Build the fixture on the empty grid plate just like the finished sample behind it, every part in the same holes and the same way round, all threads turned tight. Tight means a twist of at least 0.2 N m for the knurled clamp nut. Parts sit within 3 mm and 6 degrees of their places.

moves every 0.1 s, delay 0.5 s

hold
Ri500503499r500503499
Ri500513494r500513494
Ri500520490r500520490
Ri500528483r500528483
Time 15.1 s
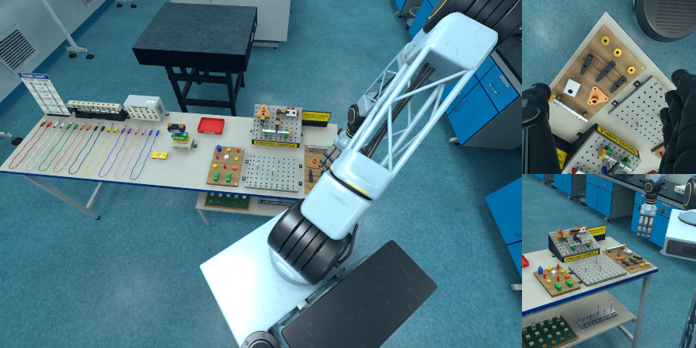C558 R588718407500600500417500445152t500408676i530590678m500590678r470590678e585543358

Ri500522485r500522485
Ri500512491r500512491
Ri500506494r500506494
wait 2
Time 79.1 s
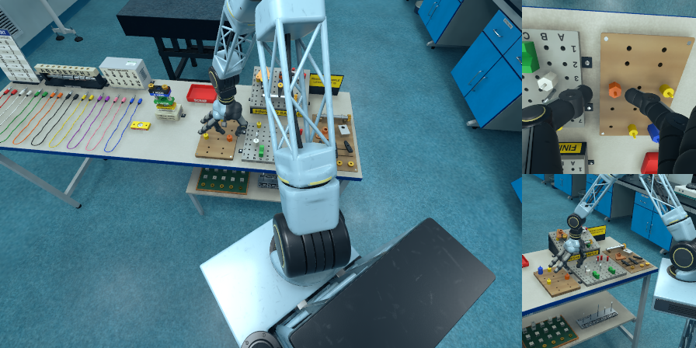C558 R452689429495600501401495510044t500465675i530622659m500532678r470625657e498531368

R489525505
R497515501
R500505500
hold
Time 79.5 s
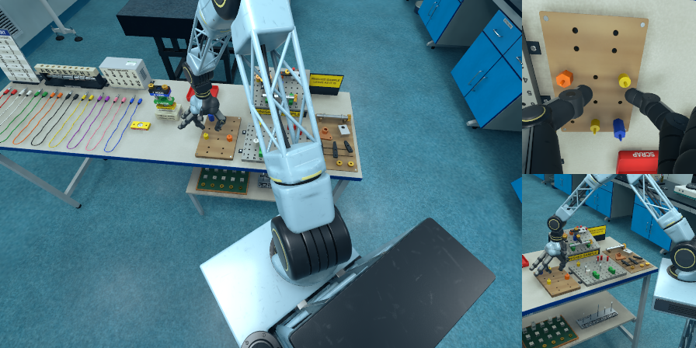C558 R431695436496600500401496510044t500465675i530622659m500532678r470625657e486542375

hold
hold
R501507500t500503500i500502498m500497500
R501513500t500504500m500496500
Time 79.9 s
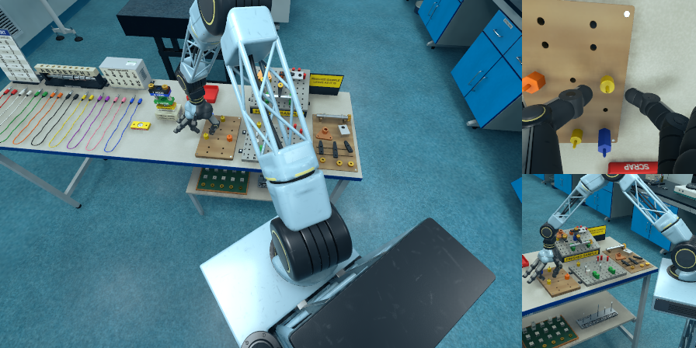C558 R428702438495600500401495510044t500465675i530622659m500532678r470625657e483547378

R501516500m500496500
R501512501t500504500i500503497m500496500
R501508500500501501500t500504500m500496500
R500506500t500504500m500496500
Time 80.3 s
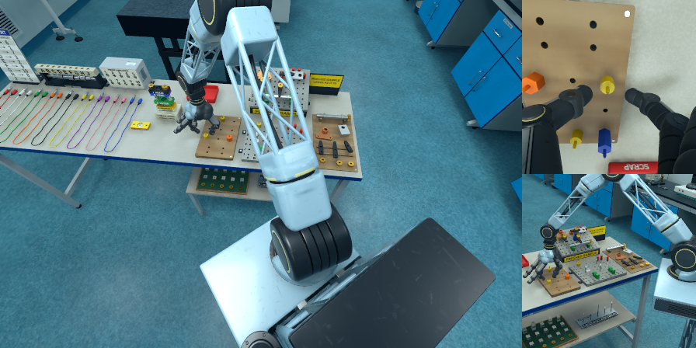C558 R428702437495600501401495510044t500465675i530622659m500532678r470625657e483547378

R500504500t500504500m500496500
Rt500504500m500496500
Rt500504500m500496500
Rt500504500m500496500
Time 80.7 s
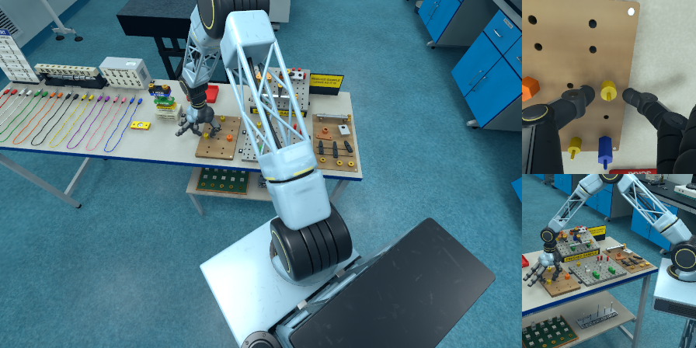C558 R429708438495600500401495510034t500470675i530621660m500527678r470625657e482550380

R500498500t500504501m500496501
R500496500m500496500
R500489500t500502499i500503497m500495498
R501482500t500509496i500500499m500485493r500497503
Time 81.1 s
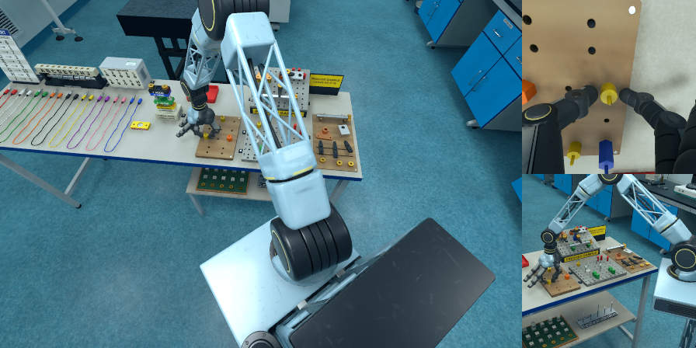C558 R429709438494600500401494511026t500474675i530621660m500523678r470625657e482551381

R505472500t500516493i500497503m500475489r500493506
R511465500t500518492i500494505m500474488r500491508
R527464501t500518493i500494505m500473488r500492506
R543469502i500493505r500492506
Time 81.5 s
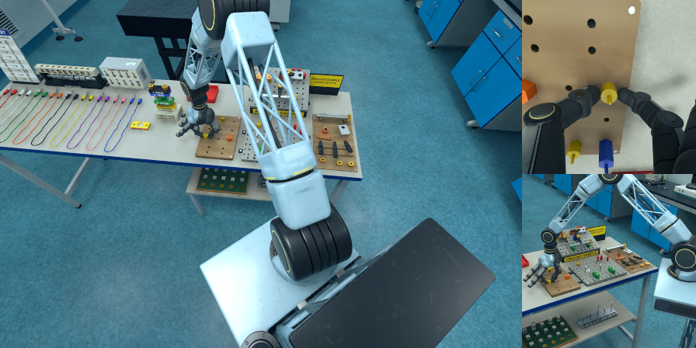C558 R429708438494600500401494511020t500477676i530621660m500520679r470625657e482550380

R557479502i500494504r500493505
R563489502i500496503
R564496502i500495503
R565499503
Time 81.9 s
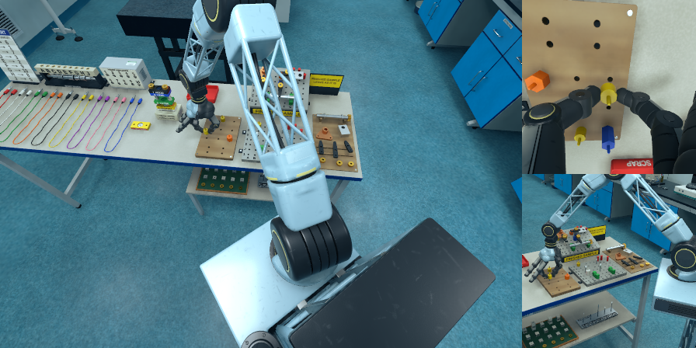C558 R433694438494600501401494511017t500478675i530615665m500518677r470616664e488541375

R565500503i500498501r500502499
R565502502i500497502
R563507502500499499500
R559514503
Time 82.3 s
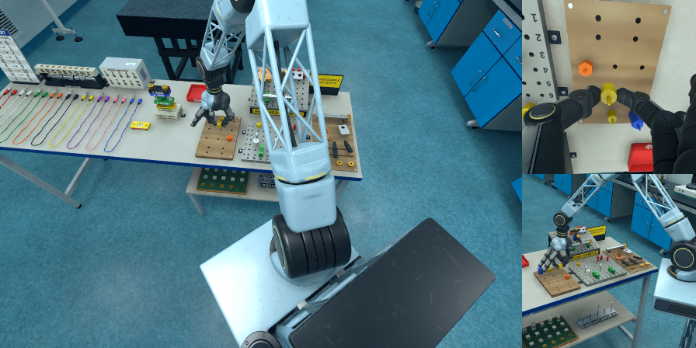C558 R454689438494600501401494511017t500478675i530609669m500518677r470607671e503533372

R547523502500500499500
R533529501i500501499
R517529500
R507523501
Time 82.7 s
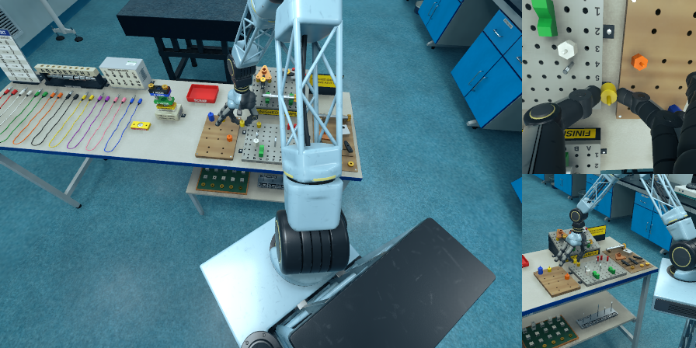C558 R483690440494600501401494510017t500478675i530604672m500518677r470608671e518531371

R501513500i500498501
hold
hold
Ri500497501
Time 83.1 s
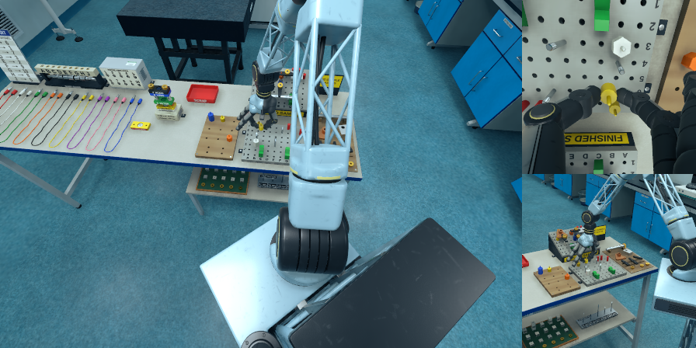C558 R498699440494600501401494510017t500478675i530603673m500518677r470608670e525536377

hold
R500500500
R500501500499500500500i500496502
R500502500
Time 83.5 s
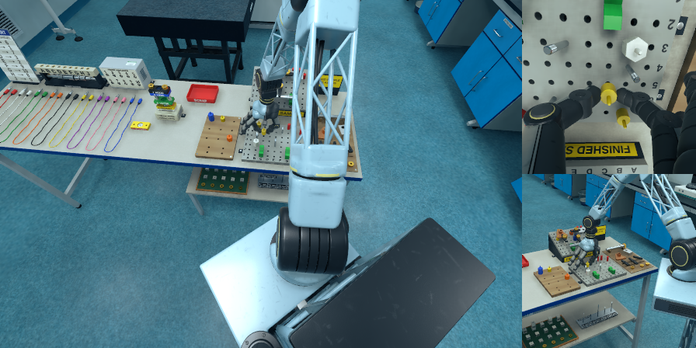C558 R499703440495600501401495510017t500478675i530602673m500518677r470608670e525538378

R500504500
R500504499
R500505500
R500505500
R500505500
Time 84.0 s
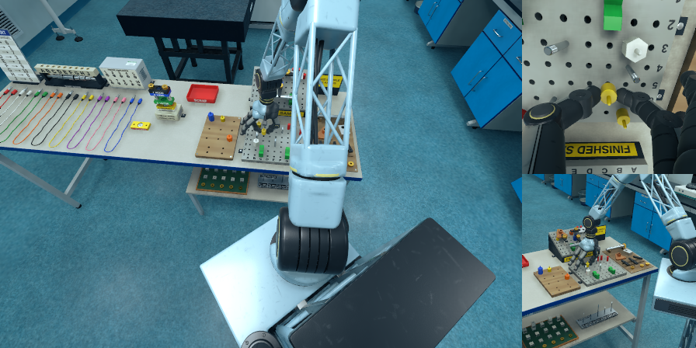C558 R499704440495600500401495510017t500478675i530598675m500518677r470608670e525539379

R500505499
R500505500
R500505500
hold
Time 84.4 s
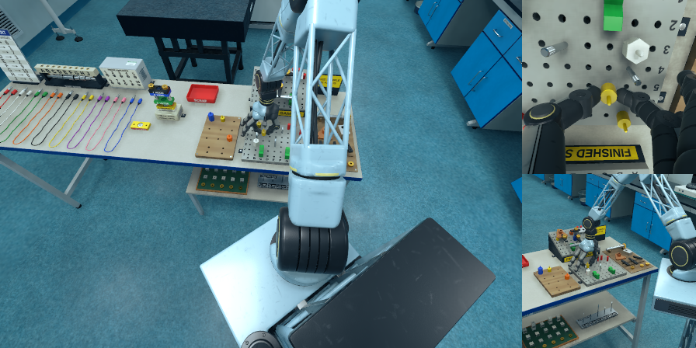C558 R499706440495600500401495510017t500478675i530596676m500518677r470608670e525540380

hold
hold
Rt500509497m500486495
R500501500t500499500m500499500
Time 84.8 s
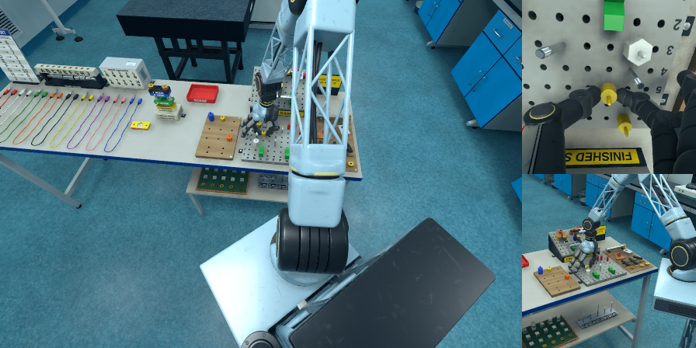C558 R499708440495600500401495510017t500478675i530596676m500518677r470608670e525541381

Rm500501500
hold
R500499499t500499500
R500497499m500501500
R500492500t500495500i500502499m500505500r500501499
R499486500t500490500i500515492m500511500r500509494
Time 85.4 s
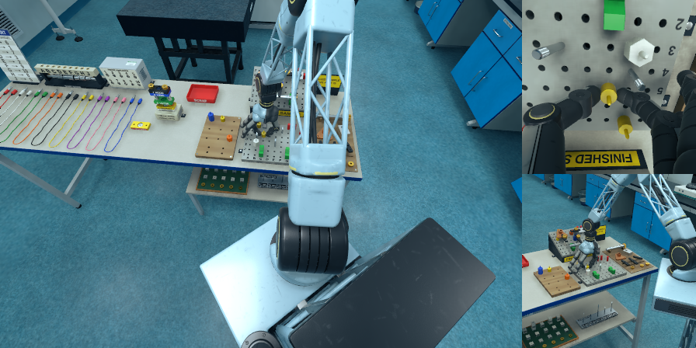C558 R499708440495600500401495510020t500477675i530596676m500520678r470608670e525542382

R495476499t500489500i500517490m500512500r500512490
R489469498500502500500t500492500i500516490m500508500r500511491
R474468496500510500500i500512491r500509492
R461473495500519500500i500512490r500506495
R454483494500530500500r500504497
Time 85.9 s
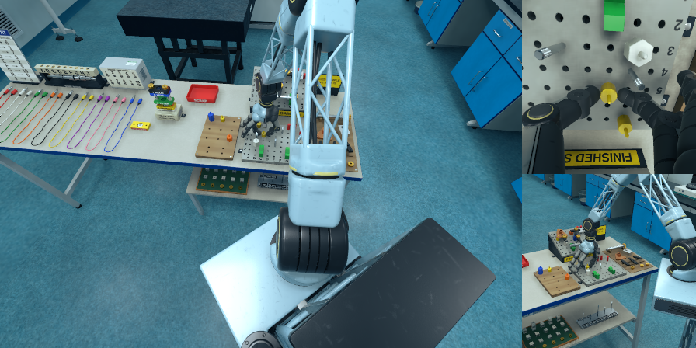C558 R499705440495600500401495510029t500473675i530600674m500525678r470610669e525540380

R457492494500537500500i500506495r500503498
R460498494500540500500
R462500495500540500500
R461503495500538500500
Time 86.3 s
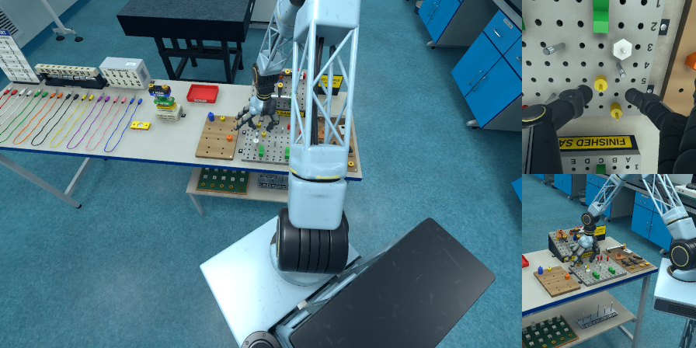C558 R491695439494600501402494519045t500465675i530617664m500533678r470621660e518532373

R460511494500533500500
R461518495500526500500
R473523496501515500500
R486523498
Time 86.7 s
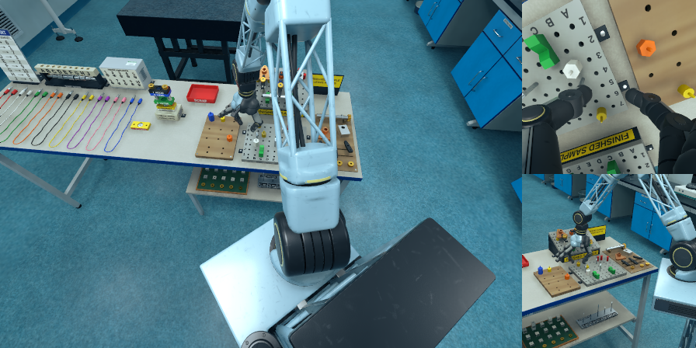C558 R473692437496600503429495570045t500465675i530625657m500533678r470625657e500530368

R497515499
R499505500500499500500
hold
hold
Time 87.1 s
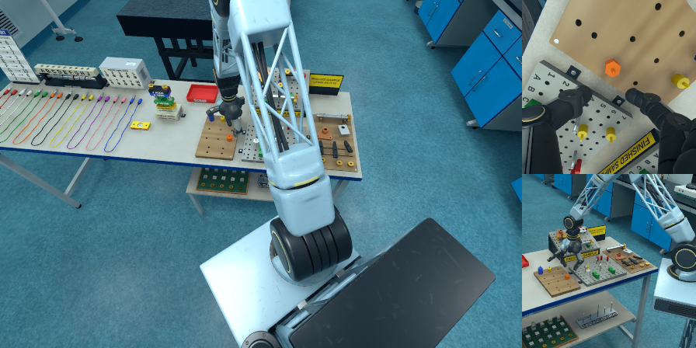C558 R459697435497600504458495591045t500465675i530625657m500533678r470625657e484535367

R501501500
R501506500t500503500m500497500
R500512499t500504500m500496500
R500514500
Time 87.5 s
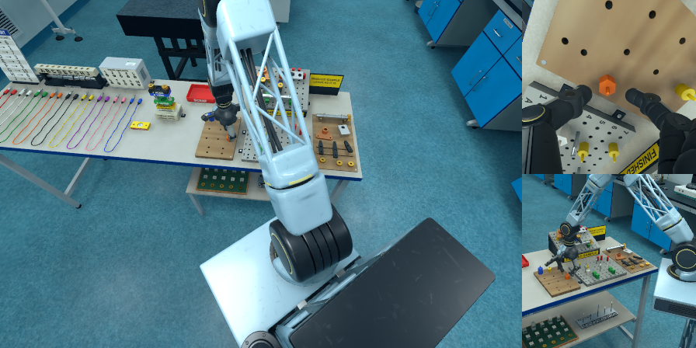C558 R457702434498600505460495591045t500465675i530624657m500533678r470625657e482537369

R500513500500499500500t500504500m500496500
R501509500t500504500m500496500
R500506499m500496501
R500503500t500504501m500496501
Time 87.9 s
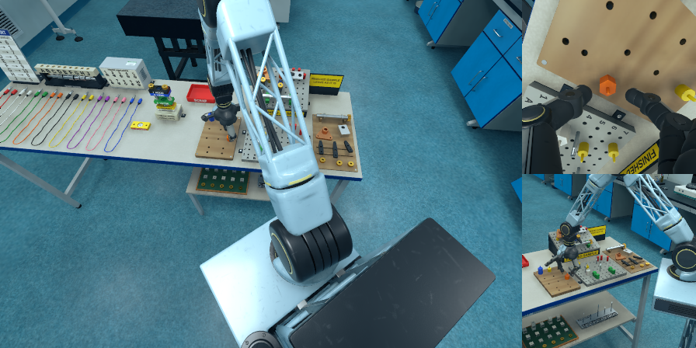C558 R457703434498600505460495591043t500466675i530624657m500532678r470625657e482539370

Rt500504500m500496500
Rt500504501m500494500
Rt500505500m500494500
R500498500t500505500m500495500
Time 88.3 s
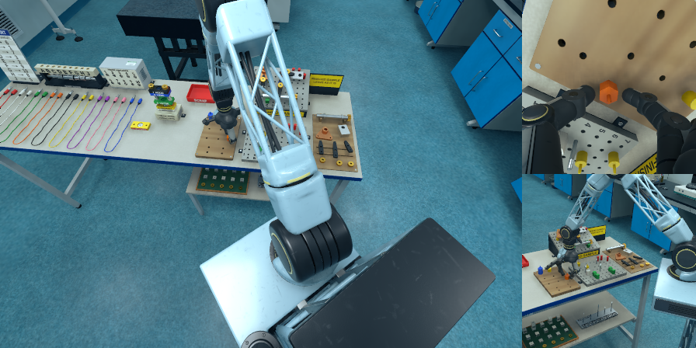C558 R457708434498600505459495591033t500471675i530624657m500526678r470625657e481541372

R500496500t500501499m500498499
R500490500t500507497i500497502m500488495r500498502
R501483500t500514495i500493506m500477490r500494505
R505473500t500519493i500493506m500471487r500492507
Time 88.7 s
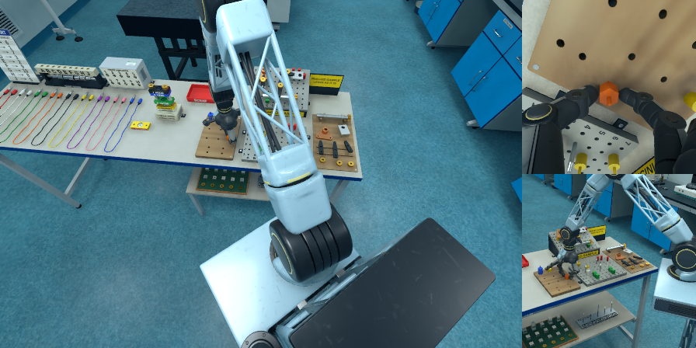C558 R457708434498600505459495591024t500474676i530624657m500522678r470625657e481541372

R513467502500501500500i500492506r500492506
R529468506500507500500i500492506r500492506
R544474510500515500500i500492506r500492506
R556484512499527500500t500518493i500492505r500492505
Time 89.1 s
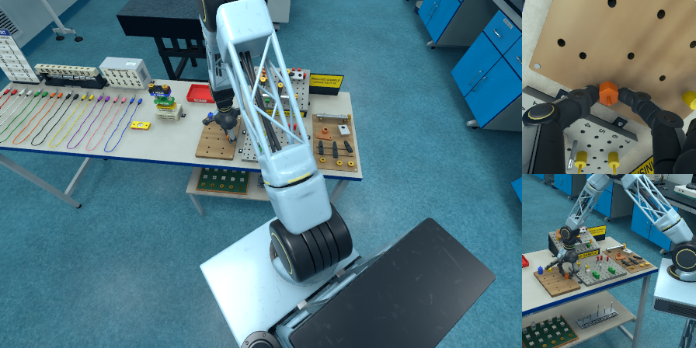C558 R457706434498600505459495591021t500476676i530622659m500520678r470624658e482539370

R561493512499537500500i500492505r500492505
R562498513500543500500i500492505r500493504
R562500513500545500500i500492505r500492504
R561504513500542500500
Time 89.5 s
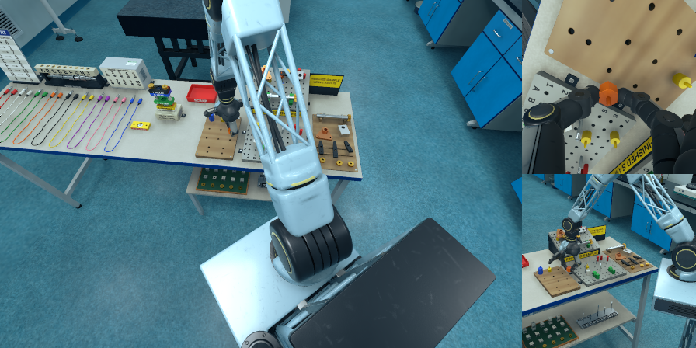C558 R465694436498600505464494593019t500477675i530613666m500519678r470614666e489531365

R557510512500537499500r500493503
R546518510500525499500i500499500r500494503
R534524507500513499500
R520525504
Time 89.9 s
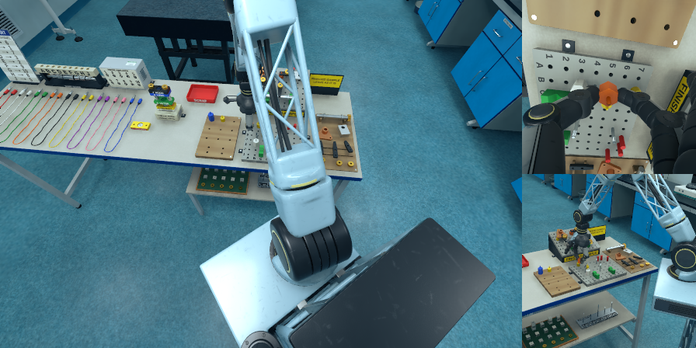C558 R493691442501600505524495597019t500477675i530603673m500519678r470604672e493530366

R509522501i500497501r500498501
R501513500
hold
R500500500i500497501
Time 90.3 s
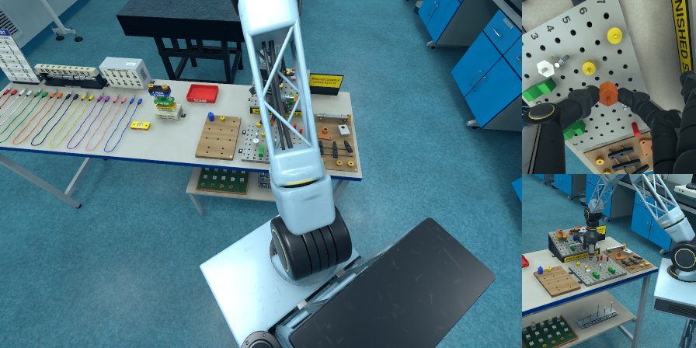C558 R511696445502600504557496582019t500477675i530599675m500519678r470597675e497536373

hold
hold
hold
R501500500500498501500
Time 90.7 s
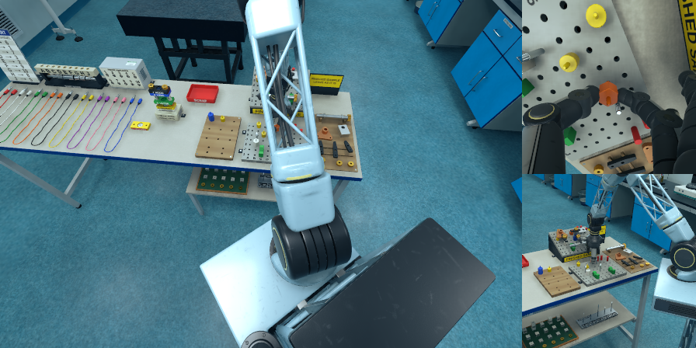C558 R514703446503600504559495581019t500477675i530597676m500519678r470595676e498540377

R501502501
R501504501500498501500
R499505500
R499505499
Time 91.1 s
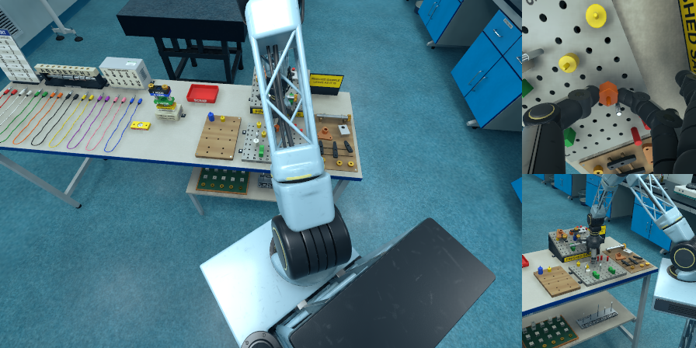C558 R514703446503600504558495581019t500477675i530594676m500519678r470595676e498540377

R500505500
R500506500
R500506500
R500506500
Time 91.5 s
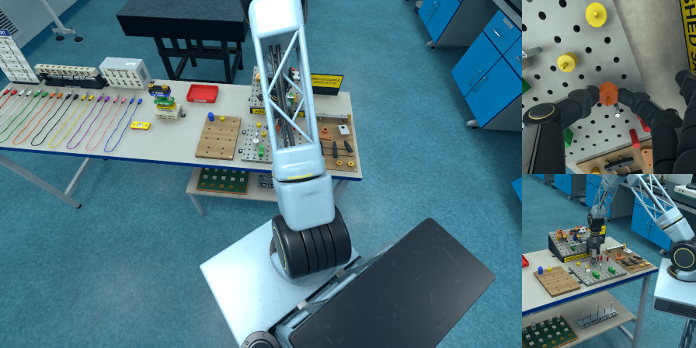C558 R514705446502600504556496583019t500477675i530594676m500519678r470595676e500540378

R500504500
hold
hold
R500501500t500514495m500479492
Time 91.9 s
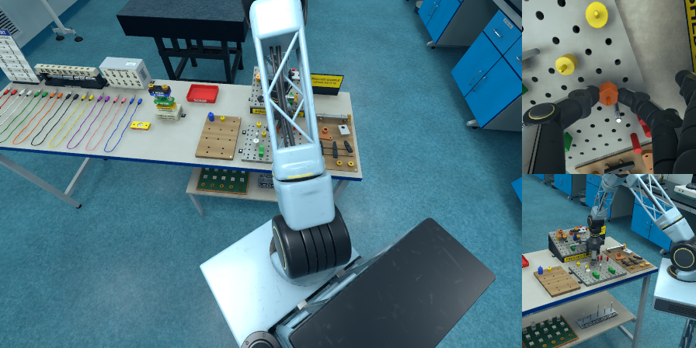C558 R514707446502600504556496583019t500477675i530594676m500519678r470595676e500542379

Rt500505499m500493498
Rt500499500m500500501
Rm500501500
R500500500t500499500
R500498500t500499500m500500499
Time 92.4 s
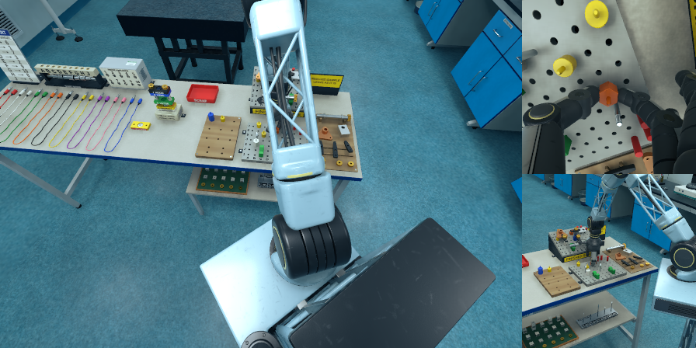C558 R514708446502600504556496583020t500476676i530594676m500520678r470595676e500543380

R500492499t500497499m500502499
R500486499t500493500i500510495m500508500r500510495
R497475501t500490500i500517491m500511500r500519490
R492468503t500493500i500517491m500509500r500523486
R477463507t500496500i500516489r500518487
R464465510i500514489m500501500r500511491
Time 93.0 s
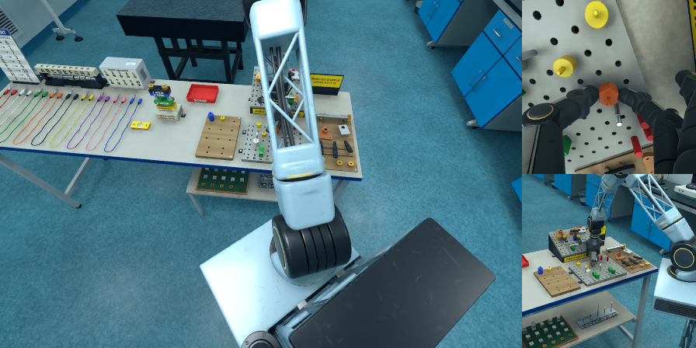C558 R514706446502600504556496583026t500474675i530594676m500522678r470595676e500542379

R449473515i500512491
R442483518500501499500i500507495r500507494
R438492519i500503497r500505496
R437498519500501500500
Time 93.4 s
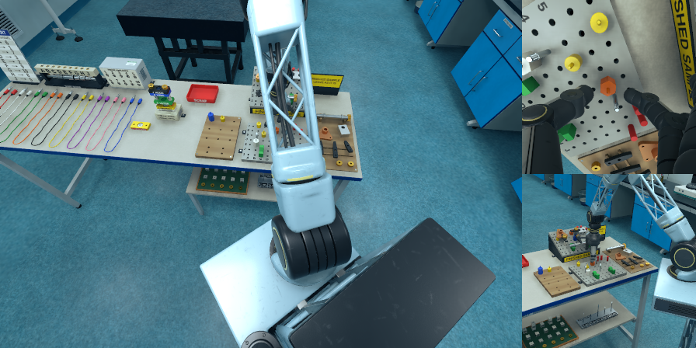C558 R508693448501600504556496583043t500466676i530614665m500532678r470616664e497536373

R437500519500501500500i500501499
R437501519i500503497
R437505519501501500500i500503497e464524503
R440511517i500505496
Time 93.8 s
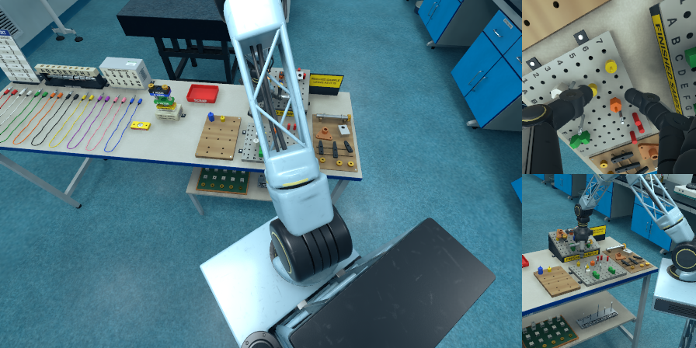C558 R489687454503600504557495582043t500466676i530624658m500532678r470623659e485536369

R450520515i500503497
R462528512
R479531507i500504496
R490528503i500503497
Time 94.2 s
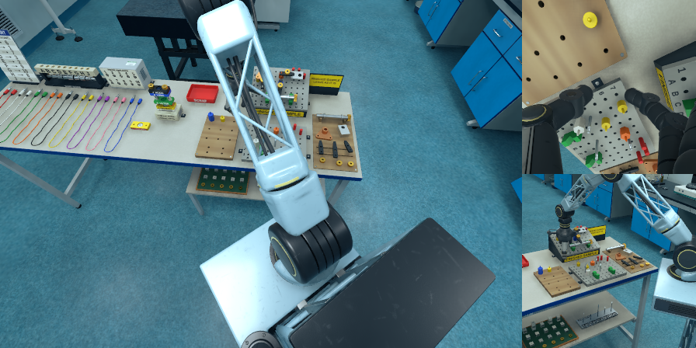C558 R460688463503600504559495581043t500466676i530620661m500532678r470625657e471545370

R498516501
R500505500
Ri500503497
hold
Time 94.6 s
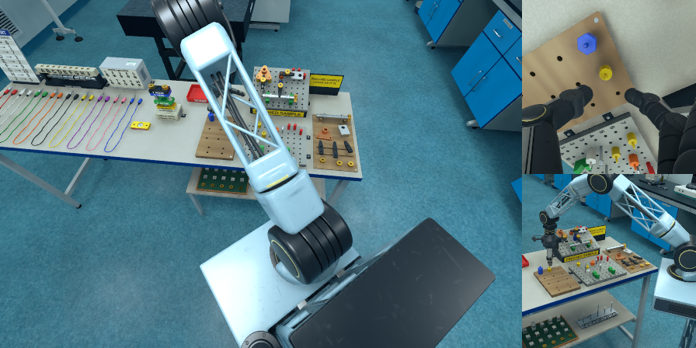C558 R447698467503600504558495581043t500466676i530620661m500532678r470625657e461557374

Ri500503497
R501504500t500503500i500506494m500497500
R501510500t500504500m500496500
R502514500t500504500m500496500
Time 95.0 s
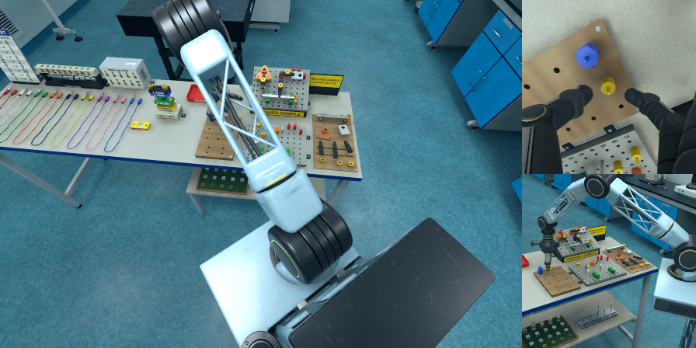C558 R446702467503600505559495581043t500466676i530618662m500532678r470625657e460559375

R501514500t500504500m500496500
R501511500t500504500m500496500
R500508500t500504500m500496500
R500505500t500504500m500496500
Rt500504500m500496500
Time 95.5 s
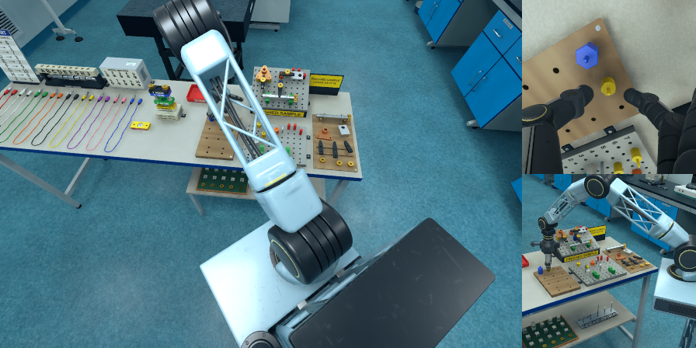C558 R446705467503600504559495581037t500469676i530619662m500529678r470625657e460561377

Rt500504500m500496500
Rt500504500m500496500
R500499500499501499500t500504500m500496500
R500498500t500499500m500496500
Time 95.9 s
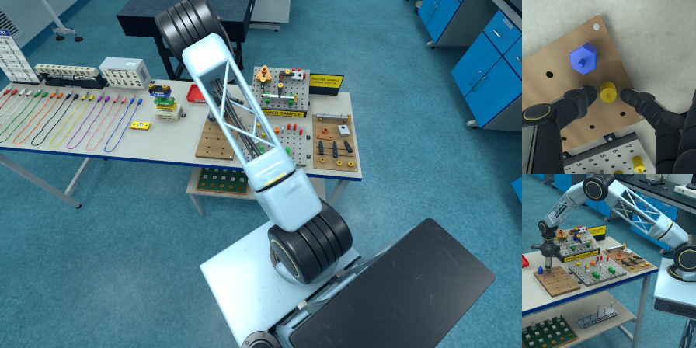C558 R446709467503600505559495581029t500473675i530619662m500525678r470625657e460563378

R500494500500500500500t500505498i500504496m500491496r500498502
R501488500t500512495i500501499m500480491r500494505
R504480498t500519492i500497502m500473487r500493506
R508473495i500495504m500475489r500493506
